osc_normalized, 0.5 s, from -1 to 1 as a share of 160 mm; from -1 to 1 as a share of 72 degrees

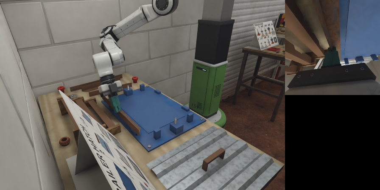R 718 152 58, 0 49 -87, -100 -1 -1, 3. Base. Camera 976 789 493, -46 -75 -48, -84 54 -4

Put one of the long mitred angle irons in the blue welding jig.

[-0.012, 0.006, 0.008, 0.000, 0.000, 0.000, 1.00, 0.000, 0.000, 0.000]
